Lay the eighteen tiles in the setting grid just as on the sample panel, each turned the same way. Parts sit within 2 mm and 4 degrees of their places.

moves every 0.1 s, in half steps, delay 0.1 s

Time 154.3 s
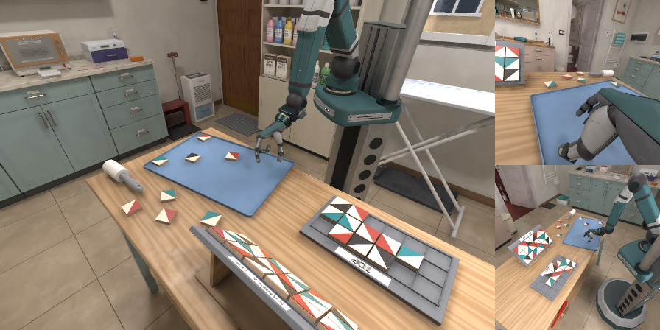C535 R516618431501583445401495490040t515509624i515584626m507544574e561492479

R427500585501528498500
R425500584501526498500
R425500584501526498500
R425500586501526498500
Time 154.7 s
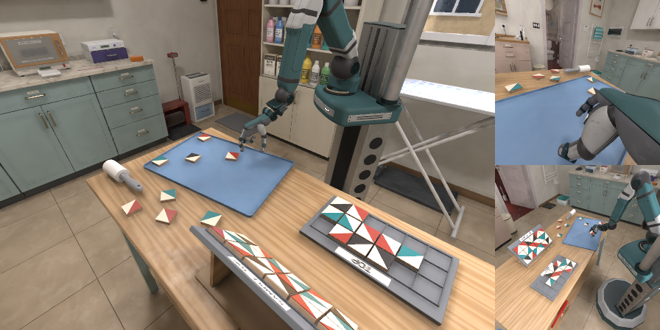C535 R501618448493584446401498510040t515509624i515584626m507544574e556491488

R427502585501526498500
R436508573501522498500
R451512556501516498500
R470510535
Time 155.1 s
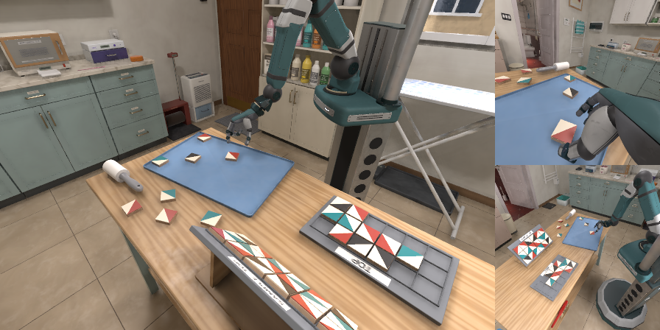C535 R488619464486584448404500527040t515509624i515584626m507544574e551493495

hold
R498500507
hold
R499500502500500500500
